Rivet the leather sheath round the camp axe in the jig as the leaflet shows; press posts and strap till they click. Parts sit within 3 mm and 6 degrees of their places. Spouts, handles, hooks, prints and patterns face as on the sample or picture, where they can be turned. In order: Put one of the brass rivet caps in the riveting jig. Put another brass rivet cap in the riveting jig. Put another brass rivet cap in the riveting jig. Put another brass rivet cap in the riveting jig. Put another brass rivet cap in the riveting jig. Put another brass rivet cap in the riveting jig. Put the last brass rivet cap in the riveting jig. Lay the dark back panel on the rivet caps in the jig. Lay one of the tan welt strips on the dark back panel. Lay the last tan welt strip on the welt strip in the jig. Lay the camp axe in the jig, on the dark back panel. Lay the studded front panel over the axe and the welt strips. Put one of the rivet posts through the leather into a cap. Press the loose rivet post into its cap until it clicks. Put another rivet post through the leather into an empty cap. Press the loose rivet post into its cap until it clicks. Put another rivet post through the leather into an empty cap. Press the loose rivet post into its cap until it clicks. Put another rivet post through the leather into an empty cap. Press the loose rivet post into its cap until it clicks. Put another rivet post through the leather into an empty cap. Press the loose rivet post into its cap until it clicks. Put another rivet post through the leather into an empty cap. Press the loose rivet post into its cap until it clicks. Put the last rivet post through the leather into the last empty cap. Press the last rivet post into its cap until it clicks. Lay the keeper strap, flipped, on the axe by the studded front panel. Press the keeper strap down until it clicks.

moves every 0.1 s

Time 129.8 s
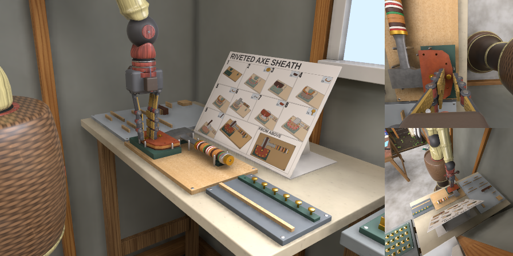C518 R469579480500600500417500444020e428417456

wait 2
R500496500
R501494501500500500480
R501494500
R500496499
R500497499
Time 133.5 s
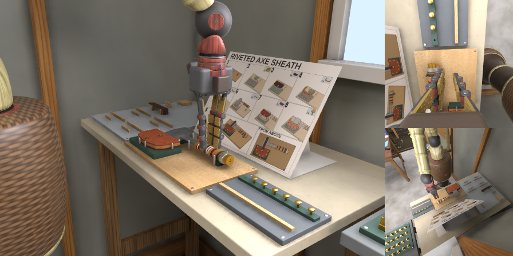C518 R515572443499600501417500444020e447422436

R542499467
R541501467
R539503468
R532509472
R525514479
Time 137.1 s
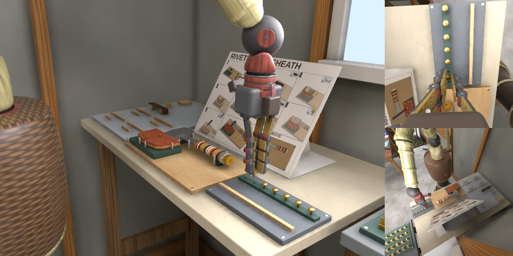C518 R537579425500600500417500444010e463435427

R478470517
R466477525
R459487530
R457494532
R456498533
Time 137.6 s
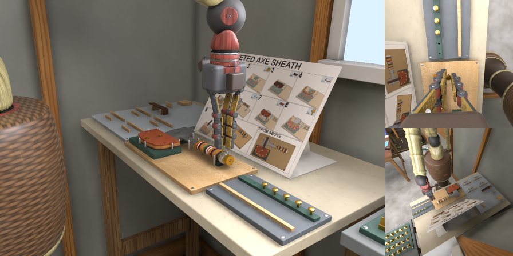C518 R520569438501600500417501444010e449423433

R457498533
R456498533
R456498533
R456498533
R456499532
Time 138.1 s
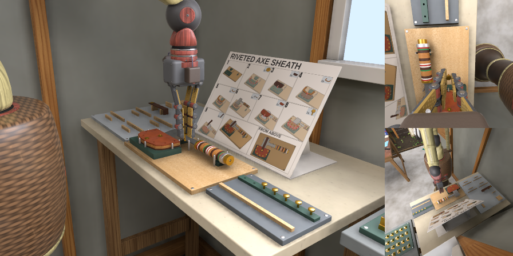C518 R495569458501600500417500444010e437416442

R457499532
R458501532
R463504528
R470508522
R482510514
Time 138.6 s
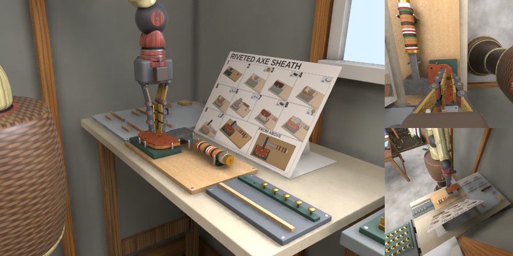C518 R476572473501600499417500444010e427413449

R490510506
R497506502
hold
R500499499500500500500
hold
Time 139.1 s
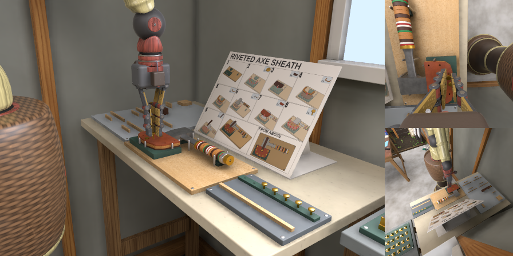C518 R475575474500600500417500444010e428415451

R499498499
hold
R500500499500500501500
R500503499
R500507499
R500508499
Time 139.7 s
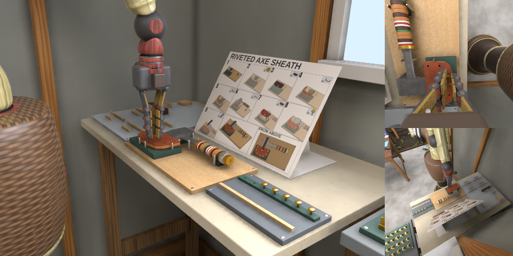C518 R475576474499600500417499444010e430416452

R500505499
hold
hold
hold
hold
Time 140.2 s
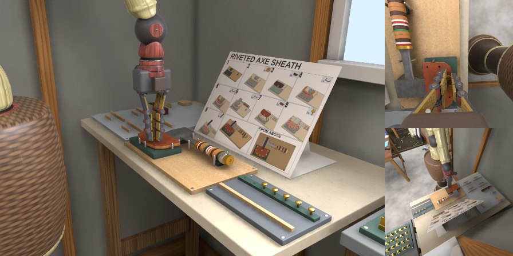C518 R475578474499600500417499444010e431417452

hold
R500499499
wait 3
R499500499
R499501499501500500510
R499501499
R500500499
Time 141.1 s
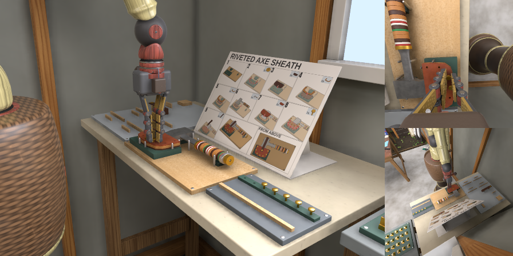C518 R475579474499600500417500444011e432418452

R500500499
R499499499
hold
hold
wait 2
R501496500
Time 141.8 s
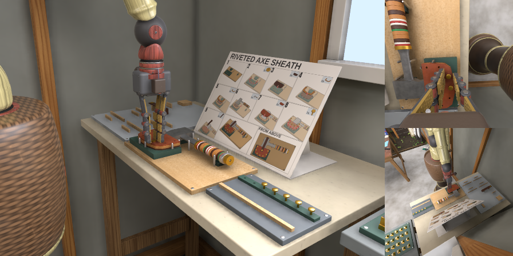C518 R475579474499600500417500444020e432418452

R502494501500500500480
R501494500
R500496499
R499497499
hold
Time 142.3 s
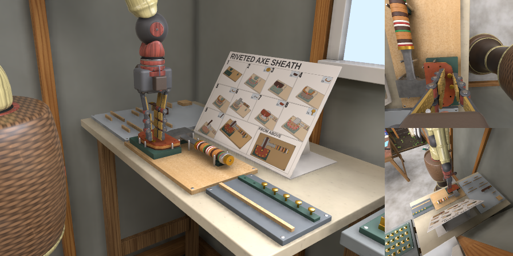C518 R476577474499600500417500444016e431417452

hold
hold
hold
hold
R500503499
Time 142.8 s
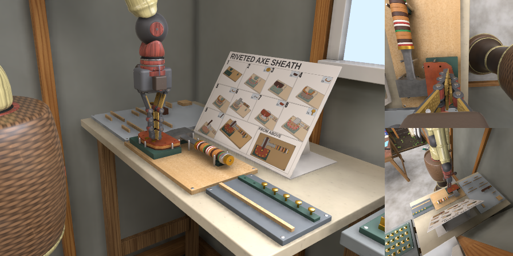C518 R476577474499600500417500444000e431417452

R499506499
R499509499
R499510499
R499515499
R499517499
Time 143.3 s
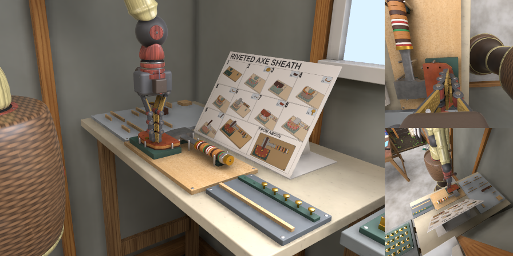C518 R476579474500600500417500444000e433418453

R499518499
hold
hold
R499512499
R499505499
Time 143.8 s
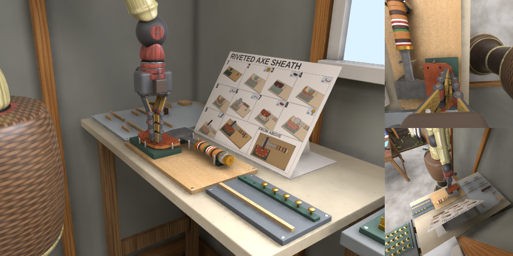C518 R476579474499600500417499444000e433419453

R501494497
R505483494500500500514
R515478485
R525481475
R534489469
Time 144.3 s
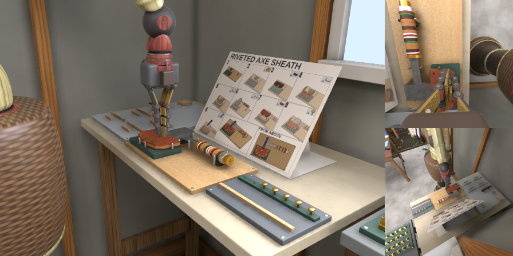C518 R481574470499600500417499444000e432415448

R540495466
R542498466
R542499465
R540499465
R540499465
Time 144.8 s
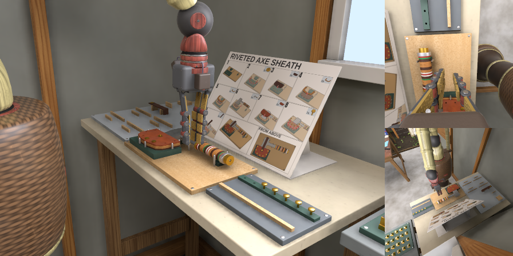C518 R504572450498600501417499444020e443419439

R540498466499500498500
R540499466
R541499466
R541499466
R540501467
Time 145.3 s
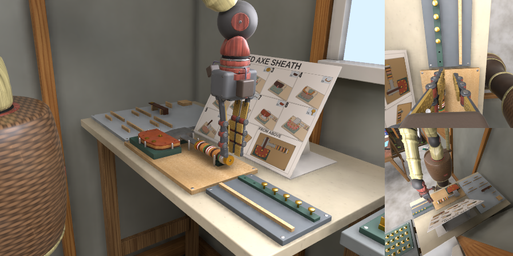C518 R524572433499600500417499444020e455427430

R538503468
R531510473
R524514480
R512516489
R505512496
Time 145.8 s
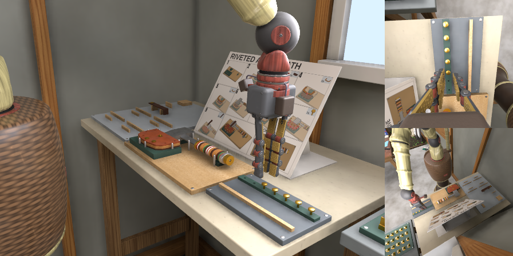C518 R542578418499600500417499444020e465438423

R500506500
hold
hold
hold
hold
hold
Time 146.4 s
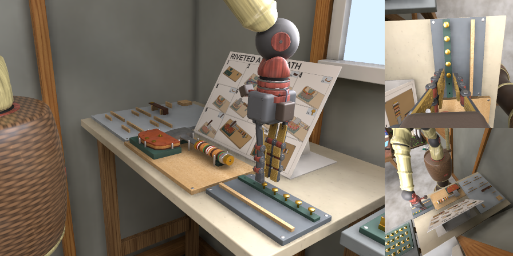C518 R542580418500600500417500444020e466439423

R498498500
R497498501
hold
hold
hold
R499502500
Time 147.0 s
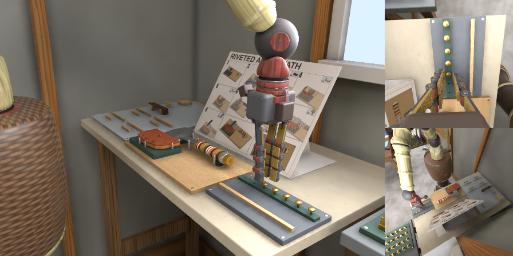C518 R542580418500600500417500444020e466439423

R499506500
R499508500
R499506500501500500487
R498503500
R498500500500500499500
